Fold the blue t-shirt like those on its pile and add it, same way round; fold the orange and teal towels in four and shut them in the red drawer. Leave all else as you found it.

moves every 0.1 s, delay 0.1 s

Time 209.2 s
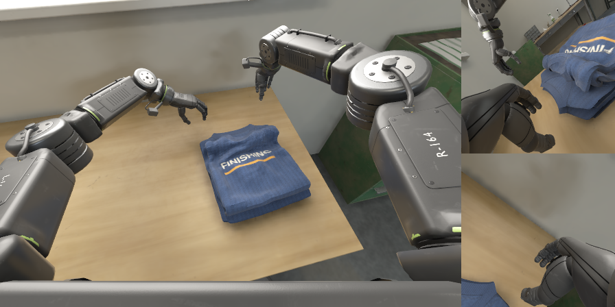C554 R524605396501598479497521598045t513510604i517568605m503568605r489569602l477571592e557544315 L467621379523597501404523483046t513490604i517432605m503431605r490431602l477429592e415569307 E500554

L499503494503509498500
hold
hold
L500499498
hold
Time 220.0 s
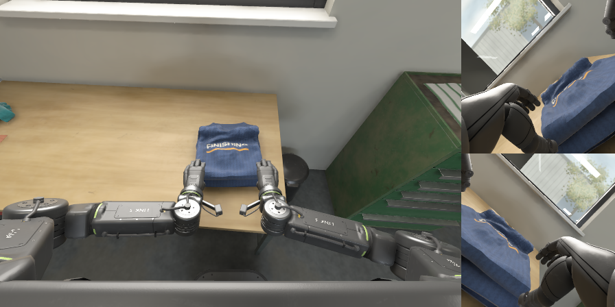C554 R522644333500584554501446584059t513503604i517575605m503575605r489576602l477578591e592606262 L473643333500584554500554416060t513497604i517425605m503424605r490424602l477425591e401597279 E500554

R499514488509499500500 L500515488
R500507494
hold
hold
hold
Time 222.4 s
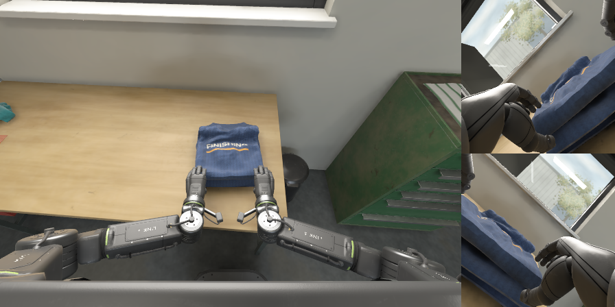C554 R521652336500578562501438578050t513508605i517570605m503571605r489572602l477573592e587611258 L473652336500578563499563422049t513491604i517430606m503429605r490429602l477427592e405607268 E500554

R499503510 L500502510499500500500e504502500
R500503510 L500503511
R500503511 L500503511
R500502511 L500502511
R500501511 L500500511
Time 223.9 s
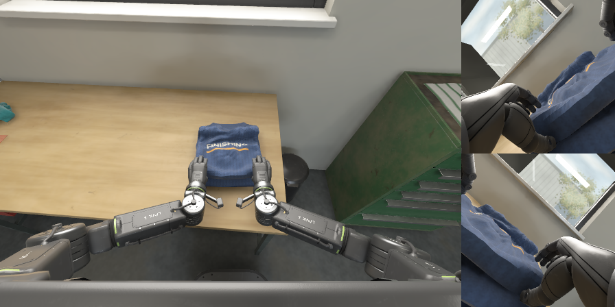C554 R521653347501579562501438579050t513508605i517570605m503571605r489572602l477573592e583611264 L473653347500579562499562421050t513492604i517430606m503429605r490429602l477427592e408608271 E500554

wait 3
Rm500499500l500499500 Lt500499500l500499500
R500500500498500500500t500505500i500495500m500495500r500495500l500495500 L500500499499500500500t500494500i500504500m500505500r500505500l500503500
R500501500497500501500l500495500 L500501500498500500500
R500501501496500501500i500495500m500495500r500495500l500495500 L500501500497500500500i500504500m500505500r500505500
R500501501496500500500t500504500i500495500m500495500r500495500l500495500 L500502500496500500500t500496500i500505500m500505500r500505500l500502499
R501501500496500500500t500504500i500495500m500495500r500495500l500495500 L500502500496500500500t500496500i500505500m500505500r500505500l500503499
R500501500496500500500t500504500i500495500m500495500r500495500l500495500 L499501500496500500500i500506500m500505500r500505500l500504500
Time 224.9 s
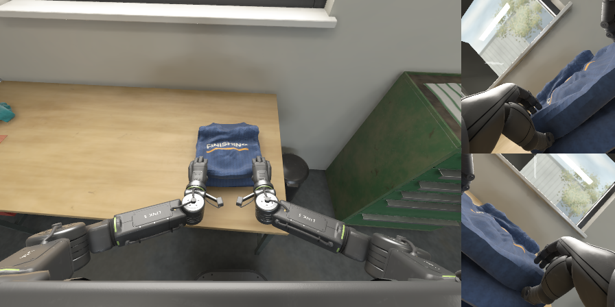C554 R521654347501581559501441581040t513512605i517564605m503565605r489566602l477566592e583611264 L473654347500581559499559419039t513486604i517435606m503435605r490434602l477431592e408607271 E500554

R500502500496500500500t500504500i500495500m500495500r500495500l500495500 L499501500496500500500t500496500i500506500m500505500r500506500l500505500
R500502500496500500500t500505500i500495500m500495500r500495500l500495500 L500501500496500500500t500496500i500506500m500505500r500506500l500506500
R500501500497500500500t500505500i500495500m500495500r500495500l500495500 L500502500496501500500t500496500i500506500m500505500r500506500
R500501500496500500500t500505500i500495500m500494500r500495500l500495500 L500501500496501500500t500496500i500506500m500505500r500506500l500505500
R501501500496500500500t499505500i500495500m500494500r500495500l500495500 L500501500496500500500t500496500i500506500m500505500r500506500l500505500
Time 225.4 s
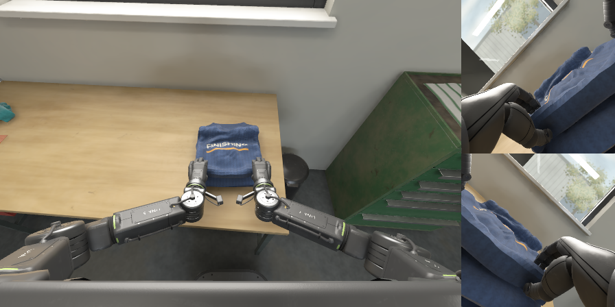C554 R521655347501584554501446584026t513518605i517556605m503557606r489558602l477558592e583611265 L473655348500584555499555416025t513481604i517444606m503443605r490443603l477438592e408607272 E500554

R500501500496499500500t499505500i500495500m500494500r500495500l500495500 L500501500496500500500t500496500i500506500m500505500r500506500l500505500
R500501500496499500500t499505500i500495500m500494500r500495500l500494500 L500501500496500500500t500496500i500507500m500505500r500506499l500505500
R500500500496500500500t500506500i500494500m500494500r500495500l501494500 L500500500496500500500t499495500i500507500m500505500r500506499l500505500
R500500500496500500500t500506500i500494500m500494500r500495500l501494500 L500500500496500500500t499495500i500507499m500505500r500506500l500505500
R500500499496500500500t500507499i500494499m500493499r500495500l500494500 L500500499496500500500t499494500i500508499m500506500r500505500l500505500
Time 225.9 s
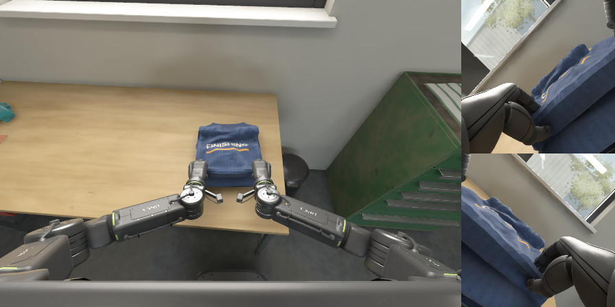C554 R521656348500587549500451587012t513525605i517549606m503549606r489550602l476550592e583610266 L473655348500587550499550413012t513477605i517452606m503451605r489452602l477446592e408606273 E500554

Rt500508499i500493499m500492499r500494500l500495500 Lt500493500i500508498m500506500r500505500l500505500
Rt500507499i500493499m500492499r500494500l500494500 L500501499498500500500t500492499m500506499r500506499l500505500
R501501497500500500500t500504499i500493498m500492498r500494500 L500501498500500500500t500496499m500507499r500506499l500505500
R500502496502500500500t500507499i500495499m501495498r500494499 L500502496502500500500t500486496i499506498m500504498l500507500
R500502494503500500500t501521493i499490496m501492496 L500501494503500500500t502472490i499513495m501507496l500507500
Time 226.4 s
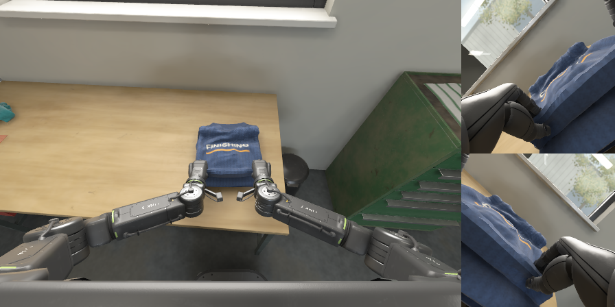C554 R521656347500589546501454589006t513525606i518545606m503543607r489542603l476541592e584610267 L473656348500588547499547412007t513476606i518457606m503457606r489459603l477454592e408606273 E500554

R500501493504500500500t503535485i498483493m502490494 L500501493504500500500t504460481i498519491m501510494
R500500494t505542477i498478489m501487492 L500500494t505458478i496521489m501511494
Li494519490m502512494
Rr502494497 Lt505459477i496521488m501512493r502506497
Ri498478489
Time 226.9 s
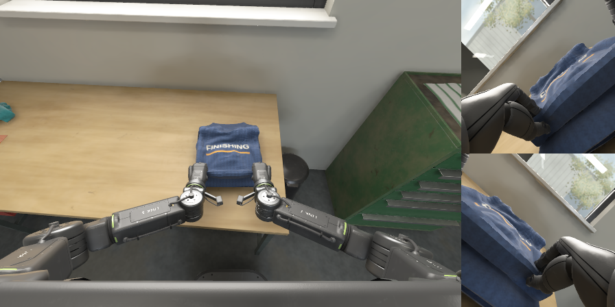C554 R521656346500587550501450587003t513528605i518544606m505543607r489540603l477540592e584611265 L473656346500587550499550413003t513473606i518458605m505458606r489459603l476460592e408607272 E500554

Li497522488
hold
hold
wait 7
R500497499 L500497499
R500493499 L500493499e498497504
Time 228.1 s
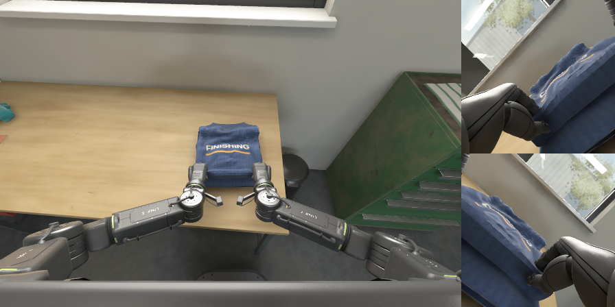C554 R521656346500587550500450587003t514529605i517545606m505543607r489539603l477540592e584611265 L473656346500587550499550413002t513472605i518457606m504458606r489460602l476461592e408607271 E500554

R501488500 L500488500e497496505
R501484501e506495506 L501484501e497495506
R501482501 L501482502500499500500t505460478e497495505
R500481502 L501480502
R500480503 L500480503499499500500
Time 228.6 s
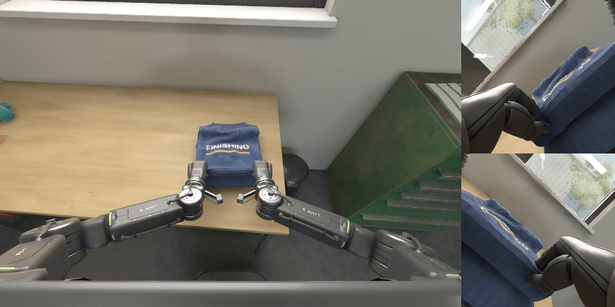C554 R521652346500587550500450587002t514529605i517545606m505543607r489539602l477540592e585609266 L473652346500587550499550413002t513472605i518457606m504458606r490460602l476461592e406605273 E500554

R500480504499500500500 L500480503
R500480504 L500480505498500500500
R500480505498500500500 L500481505
R500480506 L500481506
R500481506 L500482505499500500500
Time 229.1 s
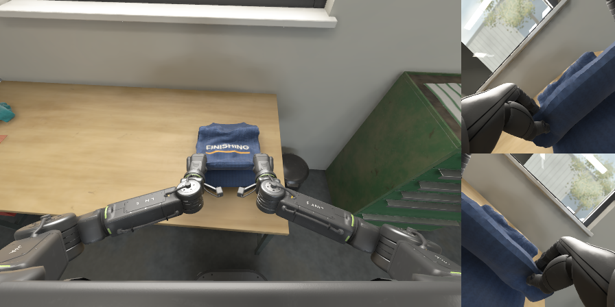C554 R521644348500587549500451587002t514529605i517545606m505543607r489539602l477540592e587607268 L473644348500587548500548413002t513472605i518457606m504458606r490460602l476461592e405603275 E500554

R500484505499500500500 L500483505499500500500
R500487504 L500487504
L500491502
hold
hold
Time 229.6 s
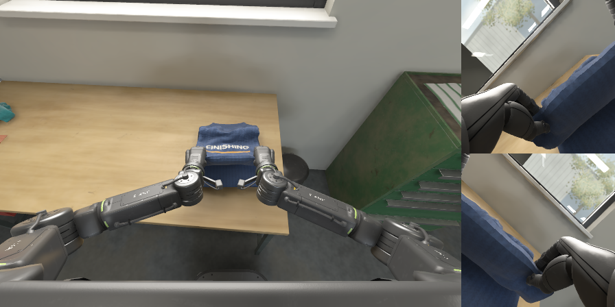C554 R521639350500588547500453588002t514529605i517545606m505543607r489539602l477540592e587606270 L473639350500588547500547412002t513472605i518457606m504458606r490460602l476461592e405601277 E500554

hold
R500499499
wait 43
R500494501499500500500 L500494501499500500500
R500487504 L500488504e498493508
R500478508498500500500 L499479509498500500500
